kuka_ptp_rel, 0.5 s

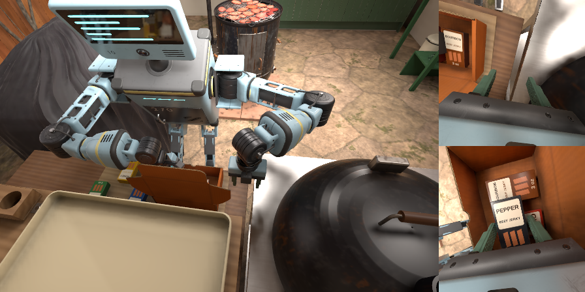R joints 116 12 -91 106 -94 69 5, 411 87 902, 1 34 -94, 100 -2 0, 65. L joints 126 67 -86 117 98 -100 48, 436 336 986, -1 0 -100, 4 100 0, 65. Torso joints 387. Base. Camera 800 325 1642, -61 -12 -78, -13 99 -5

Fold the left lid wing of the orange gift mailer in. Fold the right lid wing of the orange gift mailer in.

R: PTP_REL {A1 3.20, A2 0.04, A3 3.45, A4 0.09, A5 4.15, A6 3.12, A7 -0.04}
